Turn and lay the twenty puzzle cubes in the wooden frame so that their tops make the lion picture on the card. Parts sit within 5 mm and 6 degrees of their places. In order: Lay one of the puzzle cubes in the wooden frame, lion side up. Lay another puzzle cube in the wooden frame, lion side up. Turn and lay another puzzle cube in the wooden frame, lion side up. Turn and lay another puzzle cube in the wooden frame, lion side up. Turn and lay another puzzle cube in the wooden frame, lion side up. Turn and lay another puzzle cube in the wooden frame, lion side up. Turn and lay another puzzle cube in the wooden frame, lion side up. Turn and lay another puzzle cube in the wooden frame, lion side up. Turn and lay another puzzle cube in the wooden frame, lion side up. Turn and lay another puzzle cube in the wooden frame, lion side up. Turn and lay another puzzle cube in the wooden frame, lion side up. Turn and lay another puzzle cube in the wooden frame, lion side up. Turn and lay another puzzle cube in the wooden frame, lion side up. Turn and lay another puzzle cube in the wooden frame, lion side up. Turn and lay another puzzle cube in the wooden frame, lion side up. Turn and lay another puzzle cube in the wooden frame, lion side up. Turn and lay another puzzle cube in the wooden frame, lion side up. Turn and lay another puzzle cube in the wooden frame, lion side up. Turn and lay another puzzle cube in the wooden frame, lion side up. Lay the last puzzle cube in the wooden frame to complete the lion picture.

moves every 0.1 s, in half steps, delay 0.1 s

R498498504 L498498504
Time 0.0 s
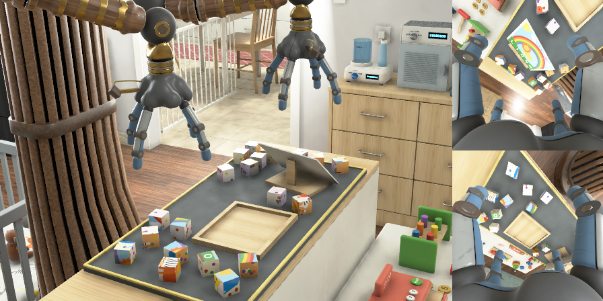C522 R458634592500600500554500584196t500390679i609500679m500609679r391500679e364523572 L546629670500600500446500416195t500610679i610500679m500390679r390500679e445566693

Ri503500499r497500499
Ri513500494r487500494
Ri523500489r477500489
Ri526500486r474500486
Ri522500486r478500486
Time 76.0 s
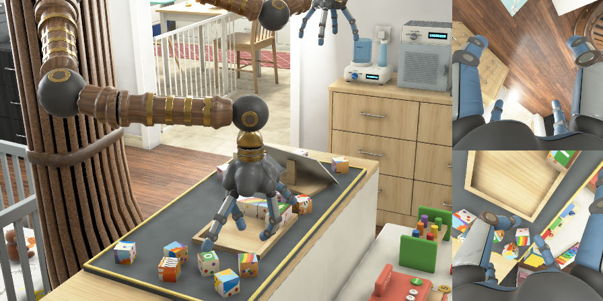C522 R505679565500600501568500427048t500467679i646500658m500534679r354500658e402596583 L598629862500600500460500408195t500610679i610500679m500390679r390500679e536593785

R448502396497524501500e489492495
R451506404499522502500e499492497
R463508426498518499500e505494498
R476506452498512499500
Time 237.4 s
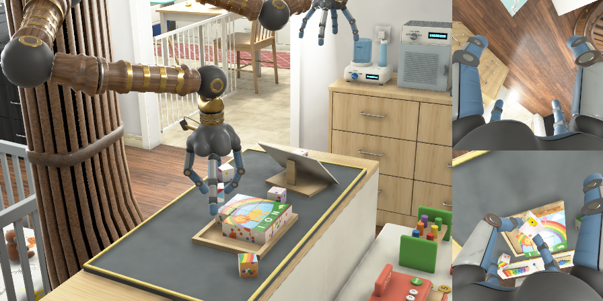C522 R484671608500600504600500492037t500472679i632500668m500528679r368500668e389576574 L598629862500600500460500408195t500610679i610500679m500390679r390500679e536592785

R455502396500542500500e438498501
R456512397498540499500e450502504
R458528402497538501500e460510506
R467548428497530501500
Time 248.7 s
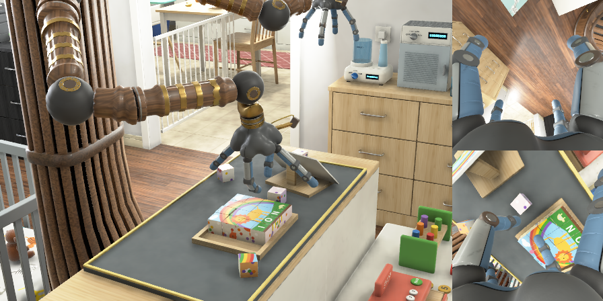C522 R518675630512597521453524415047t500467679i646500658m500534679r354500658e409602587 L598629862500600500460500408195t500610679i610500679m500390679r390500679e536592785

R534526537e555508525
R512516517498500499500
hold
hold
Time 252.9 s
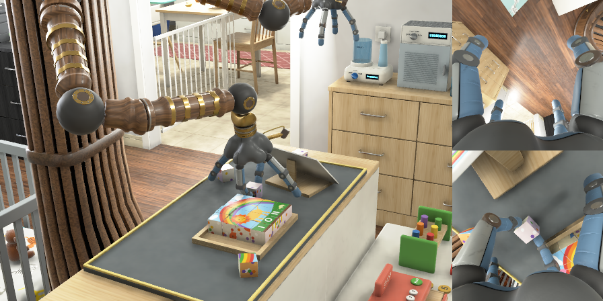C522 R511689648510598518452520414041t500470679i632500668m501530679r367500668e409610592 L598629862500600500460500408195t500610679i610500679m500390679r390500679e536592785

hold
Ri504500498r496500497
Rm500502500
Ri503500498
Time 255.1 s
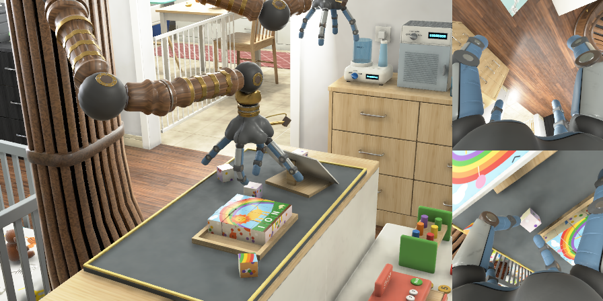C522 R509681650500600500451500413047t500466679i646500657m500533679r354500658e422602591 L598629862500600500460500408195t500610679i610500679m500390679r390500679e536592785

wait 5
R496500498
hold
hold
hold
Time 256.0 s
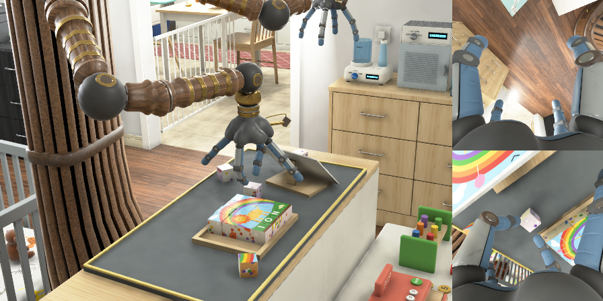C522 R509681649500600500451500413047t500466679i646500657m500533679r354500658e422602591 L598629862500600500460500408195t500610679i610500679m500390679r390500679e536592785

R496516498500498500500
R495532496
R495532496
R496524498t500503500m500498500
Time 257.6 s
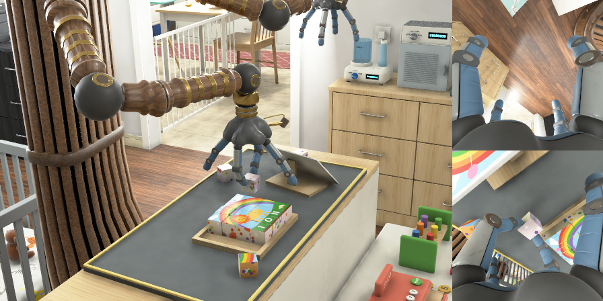C522 R506677646501600500452500412037t500472679i633500668m500528679r368500668e418599588 L598629862500600500460500408195t500610679i610500679m500390679r390500679e536592785

R433454424e421472462
R423474413500502500500e406476466
R422492410e400480473
R422500410e400480479
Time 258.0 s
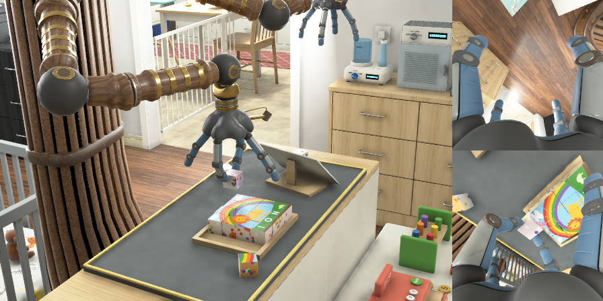C522 R493670631501600500451500413037t500472679i632500668m500528679r368500668e403595582 L598629862500600500460500408195t500610679i610500679m500390679r390500679e536592785

R423500413e402480484
R423500413e406478490
R423502413500502500500e405478497
R425512414e409484503
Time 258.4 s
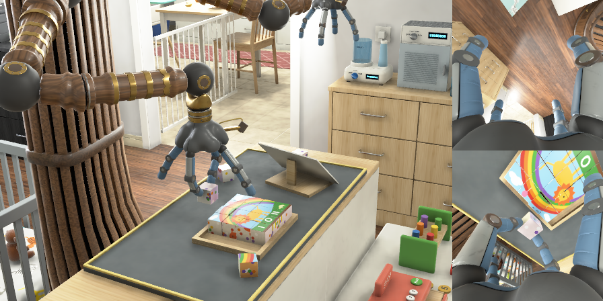C522 R474671609502600500451501413036t500472679i632500668m500528679r368500668e373589579 L598629862500600500460500408195t500610679i610500679m500390679r390500679e536592785

R429528420e422492509
R446548439497500501500e447506511
R465558460e473518512
R483552484e493522510
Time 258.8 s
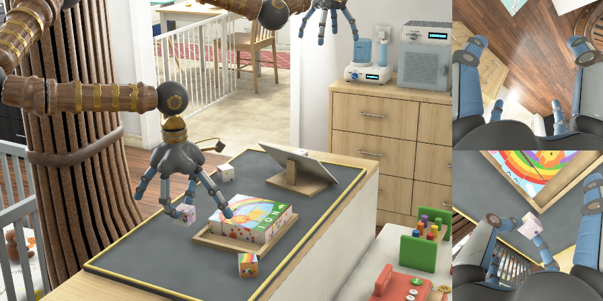C522 R462681595502600499451500413036t500472679i632500668m500528679r368500668e359590581 L597629862500600500460500408195t500610679i610500679m500390679r390500679e536592785

R497536497e506516505
R509518495e515510500
R519502493e524504495
R523490488e527498493
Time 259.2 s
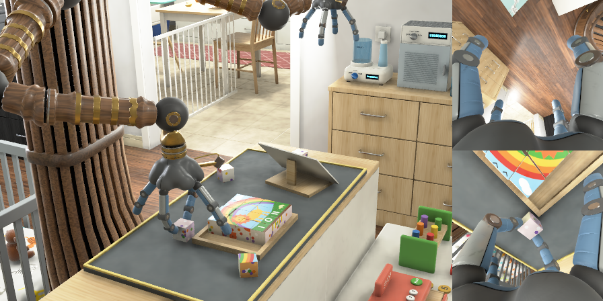C522 R463686593501600499451500413036t500472679i632500668m500528679r368500668e360592582 L598629862500600500460500408195t500610679i610500679m500390679r390500679e536592785

R524484485e526494492
R529484484e530494492
R532490483e536496492
R532500483e536500494
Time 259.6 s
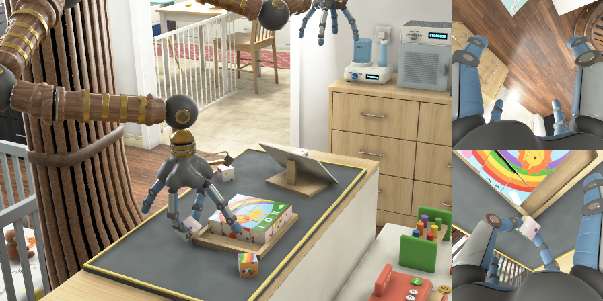C522 R470683589501600499451500413036t500472679i632500668m500528679r368500668e367591580 L598629862500600500460500408195t500610679i610500679m500390679r390500679e536592785

R526506486e532504497
R517508492e522508501
R508508497499500497500e513506501
R501508498
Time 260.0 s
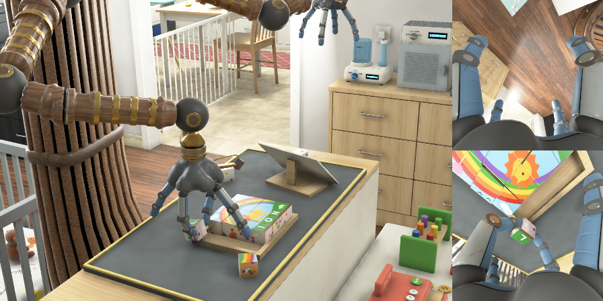C522 R475685587501600499451500413036t500472679i632500668m500528679r368500668e372592580 L598629862500600500460500408195t500610679i610500679m500390679r390500679e536592785

R498506499t500503499i499500500m500496498
R497504501500500500500t500501500i499500500m500499500
Rt500499500i501500500m500501500
Rt500498500i501500500m500502500
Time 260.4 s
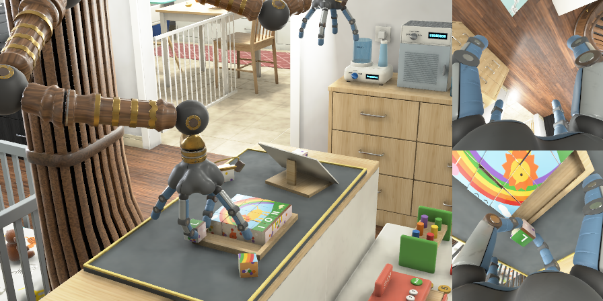C522 R475686587502600499451500413038t500472679i632500668m500529679r368500668e372592580 L598629862500600500460500408195t500610679i610500679m500390679r390500679e536592785

Rt500498500m500502500
R497498501t500497500m500503500
Rt500497500i502500499m500503500r498500499
Rt500497500i508500494r492500495
Ri510500492r490500492
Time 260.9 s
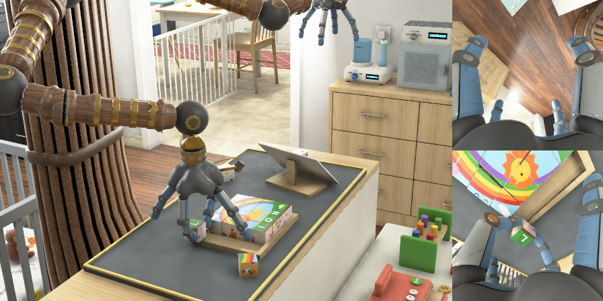C522 R475686587502600499451500413044t500468679i633500668m500532679r368500668e371593580 L598629862500600500460500408195t500610679i610500679m500390679r390500679e536592785

Ri508500493r491500492
R497498501i509500492r495500495
R494494504i507500494r494500494
R489490506502500501500i507500494r493500494
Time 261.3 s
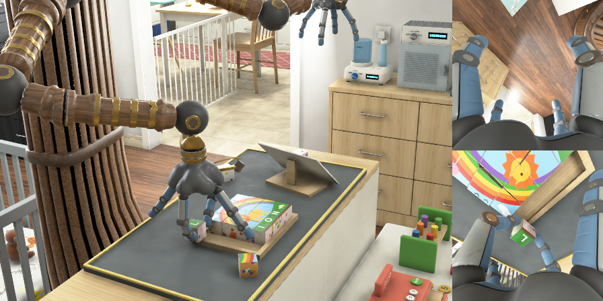C522 R475686587502600499451500413047t500467679i640500663m500533679r361500664e371592580 L598629862500600500460500408195t500610679i610500679m500390679r390500679e536592785

R486488507501500503500
R488490508501500503500t500503500m500497500
R490492507t500509500m500492500r496500496
Rt500502499m500498499
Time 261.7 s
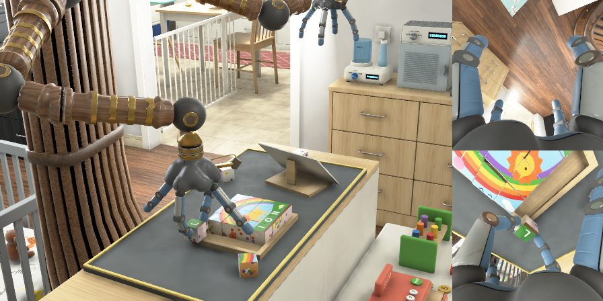C522 R472684588500600499451500413046t500467679i645500658m500532679r357500660e370592580 L597629862500600500460500408195t500610679i610500679m500390679r390500679e536592785

Rt500504498i498500502m500494498r501500500
Rt500503498i495500504r502500501
Ri494500505m500494498r502500501
Ri495500504
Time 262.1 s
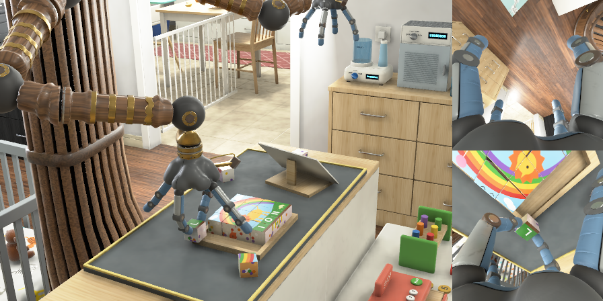C522 R472684588500600500451500413037t500472678i642500661m500528678r363500665e369591580 L598629862500600500460500408195t500610679i610500679m500390679r390500679e536592785

Ri494500505r498500498
Ri494500504
R498498504t500504499i496500503m500496499r496500497
hold
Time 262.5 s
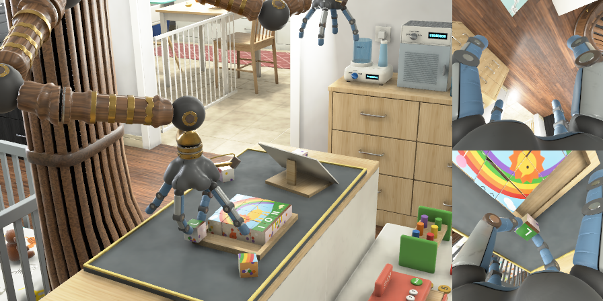C522 R472684588500600500451500413037t500472679i635500666m500528678r367500668e369591580 L598629862500600500460500408195t500610679i610500679m500390679r390500679e536592785

R499498502i497500502
R499498502
hold
hold
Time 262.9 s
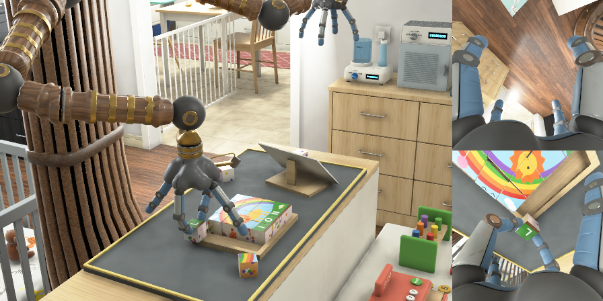C522 R472684589500600500451500413037t500472679i632500668m500528679r365500667e370592580 L598629862500600500460500408195t500610679i610500679m500390679r390500679e536592785

R497476501
R500454500
R511446494503500497500e509474489
R526450486509500495500
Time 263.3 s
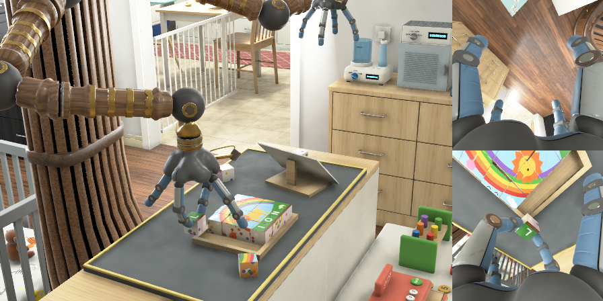C522 R473676588501600501451501413037t500472679i632500668m500528679r365500667e369588579 L597629862500600500460500408195t500610679i610500679m500390679r390500679e536592785

R545468472516500494500
R565490463520500489500
R574500459524502487500e551520503
R574500457524502487500m499494498e560518503
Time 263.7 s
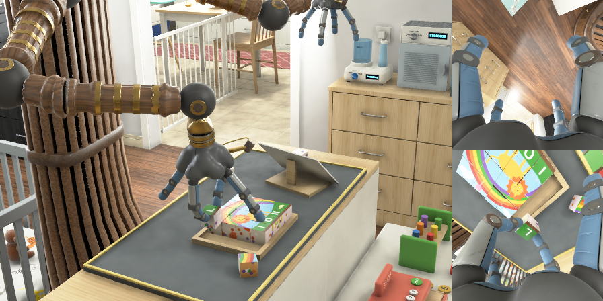C522 R487673581508599515451517415037t500472679i632500668m500528679r365500667e377589579 L598629862500600500460500408195t500610679i610500679m500390679r390500679e536592785

R574502457522500486500e563520506
R570504461520500485500e566522510
R553504471514502489500e555516509
R532506482508502493500e539510506
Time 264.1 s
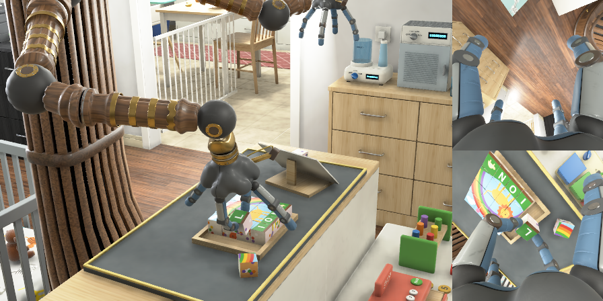C522 R502673573516594531453535419036t500472679i632500668m500528679r365500667e390593580 L598629862500600500460500408195t500610679i610500679m500390679r390500679e536592785

R513502491504500495500
hold
hold
Rt500503499m501495498
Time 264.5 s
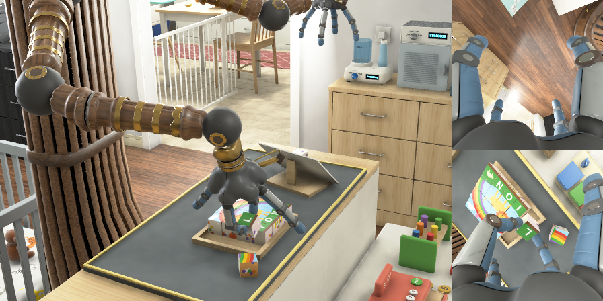C522 R504674572518593533454537420036t500472679i632500668m500528679r365500667e392594580 L597629862500600500460500408195t500610679i610500679m500390679r390500679e536592785

hold
hold
hold
hold
R500508504497498501500
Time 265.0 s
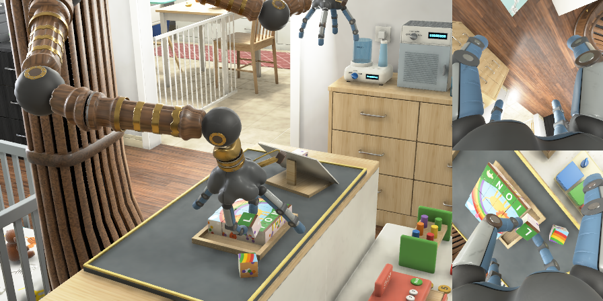C522 R504674572518593532454537419037t500472679i632500668m500528679r365500667e391594580 L598629862500600500460500408195t500610679i610500679m500390679r390500679e536592785

R501520507497496503500
R501526507
R500524504
R499522506
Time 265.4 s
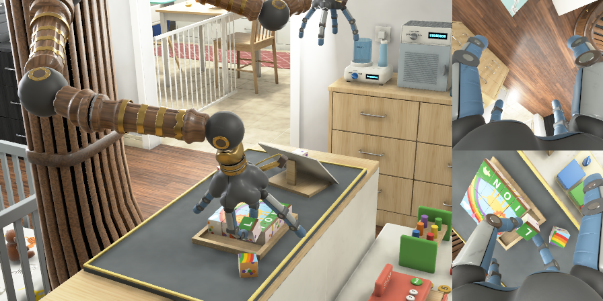C522 R504678573516594532455535418037t500472679i632500668m501528679r365500667e394596581 L598629862500600500460500408195t500610679i610500679m500390679r390500679e536592785

R500518509
R502514505
R504510502
R503508499
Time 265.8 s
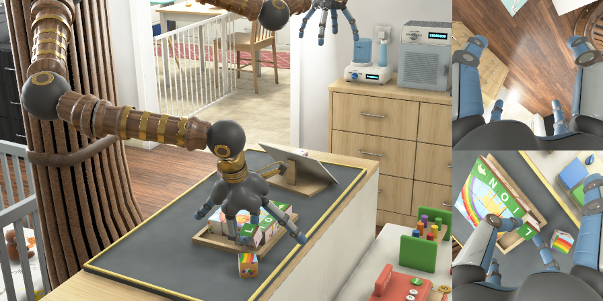C522 R505682574516594532455535418037t500472679i632500668m501528679r365500667e394597582 L598629862500600500460500408195t500610679i610500679m500390679r390500679e536592785

R501508498
R501506498
R501504498t500502499m500496498r498500499
R501502498t500501499m500499499r499500499
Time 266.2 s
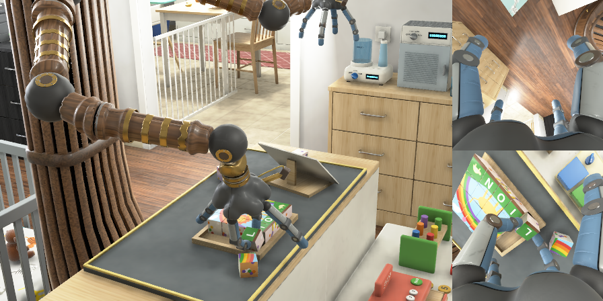C522 R505684573516594531455535418037t500472679i632500668m501528679r365500667e396598583 L598629862500600500460500408195t500610679i610500679m500390679r390500679e536592785

Rt500499500m500501500r501500500
R501498503t500499500m500502500r501500500
R500498504t500498500m500502500
R501498507t500497500m500503500r499500500
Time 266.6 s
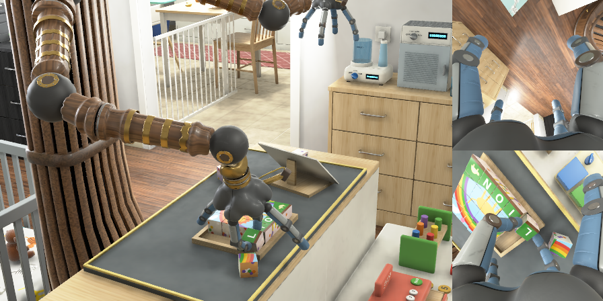C522 R506685573516594531455535418039t500471679i632500668m500529679r365500667e397599583 L598629862500600500460500408195t500610679i610500679m500390679r390500679e536592785

R502496510t500496500i502500498m500504500r497500499e512494499
R505496513i508500494r495500496
R504498511i511500492r493500494
R503498508i510500493r495500496
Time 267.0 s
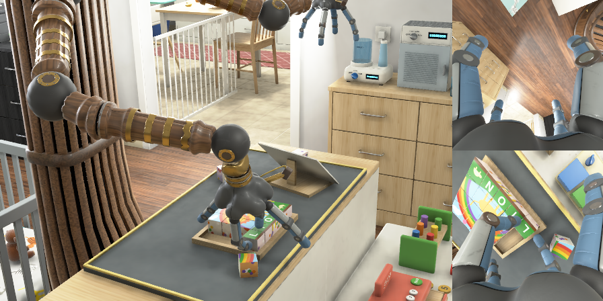C522 R507685575516594531455535418047t500467679i636500665m500533679r363500665e397598583 L598629862500600500460500408195t500610679i610500679m500390679r390500679e536592785

R500498504i506500495r491500492
R498498504i503500497r495500496
Ri502500498r495500496
Ri505500496r495500496
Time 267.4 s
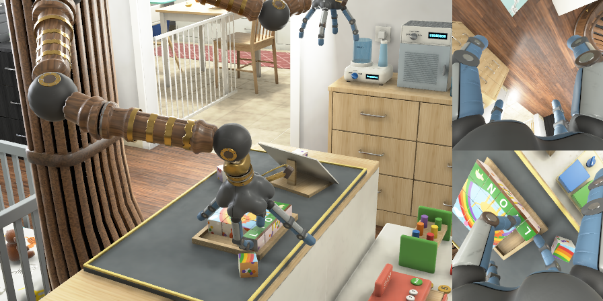C522 R508685576516594531455535418048t500466679i642500661m500534679r358500661e397598583 L598629862500600500460500408195t500610679i610500679m500390679r390500679e536592785

Rr497500497
Ri503500497
R498498499
R497494497
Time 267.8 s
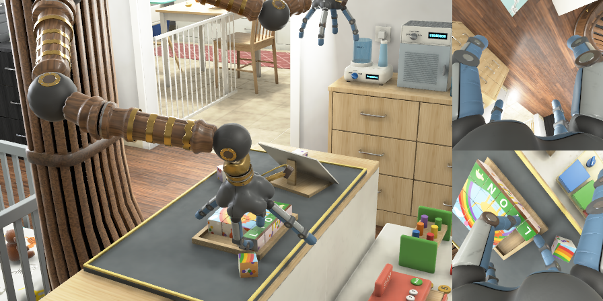C522 R507685576516594531455535418048t500466679i646500658m500534679r354500658e397598583 L598629862500600500460500408195t500610679i610500679m500390679r390500679e536592785

R496474498
R496456498
R496460494495494502500
R495476482491486505500
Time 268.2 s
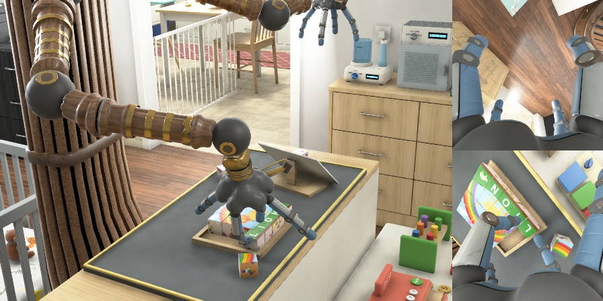C522 R507679575516594531455535418048t500466679i646500657m500534679r354500657e396595581 L598629862500600500460500408195t500610679i610500679m500390679r390500679e536592785

R494490469486476507500e539466491
R494496455480468506500e542460490
R492496450475462506500
R490496449475462506500
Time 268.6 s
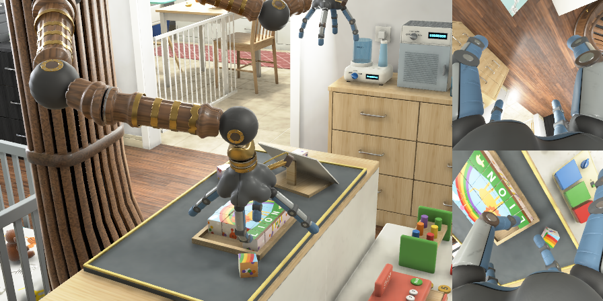C522 R506677566507598521472522407048t500466679i646500657m500534679r354500657e402587579 L598629862500600500460500408195t500610679i610500679m500390679r390500679e536592785

R487504450474464504500
R488510453475466502500
R490514463479472502500
R493512477487482501500
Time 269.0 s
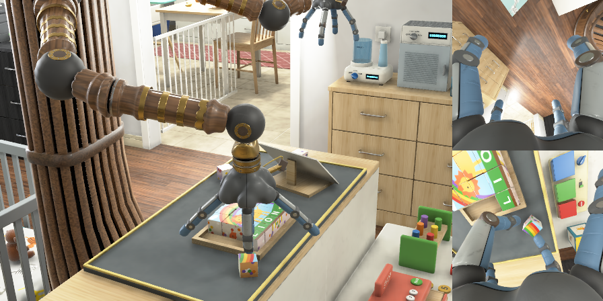C522 R503679555500600504498504400048t500466679i646500657m500534679r354500657e404584578 L598629862500600500460500408195t500610679i610500679m500390679r390500679e536592785

R495508491494492499500
hold
hold
R497498501
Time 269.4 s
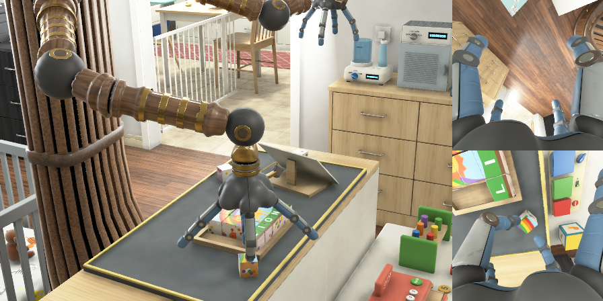C522 R503681552500600500504500400048t500466679i646500657m500534679r354500657e404584578 L598629862500600500460500408195t500610679i610500679m500390679r390500679e536592785

hold
hold
hold
R499498502
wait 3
R497514501500496500500e515504505
R497530501500494500500e521510507
R497530501
